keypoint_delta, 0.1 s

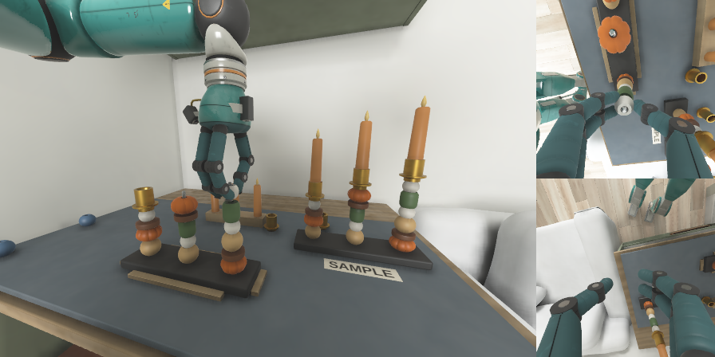R 254 -47 56, 1 100 0, -91 1 42, 34, tips 0 -26 146, 12 25 147, -12 25 147. L -60 70 279, 0 100 0, 46 0 89, 17, tips 0 18 144, 12 -16 146, -12 -17 146. Base. Head 46 11. Camera 247, 0 19 98, 100 0 0

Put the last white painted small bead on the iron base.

R500500500496500502504500498t500501500i500500500m500500500 L500508500493501486507501513t500492498i500506499m500507498
